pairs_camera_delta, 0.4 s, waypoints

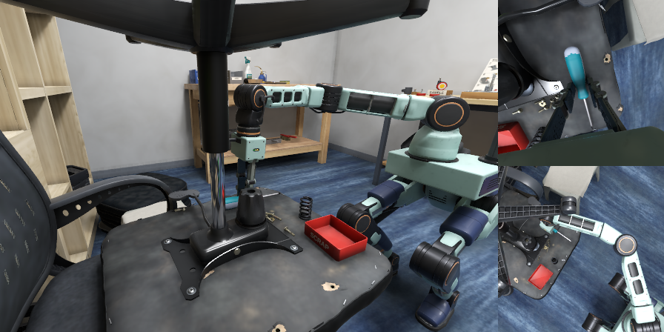R -13 88 699, -6 95 31, -48 -30 83, 31. Base. Camera 886, 0 -94 -33

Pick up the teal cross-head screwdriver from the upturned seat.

position x=+2 y=+2 z=+2 rotation rx=+0.0 ry=+0.0 rz=+0.1 grip=-31 | base forward=+0 left=+0 turn_left=+0.0
